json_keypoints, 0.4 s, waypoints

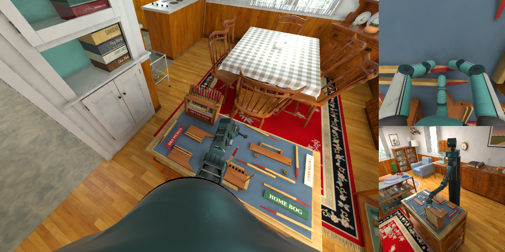R 563 -249 892, 0 0 -100, -51 86 0, 32, tips 0 -24 153, 21 12 152, -21 12 153. Base. Camera 103 1 1679, 59 1 -81, 1 -100 0
{"arm": {"points": [562.2, -249.2, 1011.9, 576.1, -271.8, 892.0, 549.4, -226.8, 891.8], "thumb": [0.0, -24.4, 153.0], "index": [21.2, 12.2, 152.3], "middle": [-21.2, 12.2, 152.5]}, "base": [0.0, 0.0, 0.000]}

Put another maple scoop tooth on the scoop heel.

{"arm": {"points": [562.1, -248.9, 1002.5, 576.3, -271.6, 882.6, 549.4, -226.3, 882.4], "thumb": [0.0, -24.5, 153.0], "index": [21.4, 12.1, 152.2], "middle": [-21.2, 12.1, 152.6]}, "base": [-0.3, 0.0, 0.000]}
